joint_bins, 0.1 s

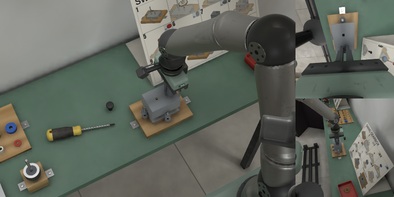R joints 1 21 11 122 -7 38 104, 450 63 112, 0 0 -100, 100 1 0, 7. Torso joints 505. Camera -165 480 1331, 44 -25 -86, -47 -88 1

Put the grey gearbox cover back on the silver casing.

128 129 128 128 128 127 128 0 128
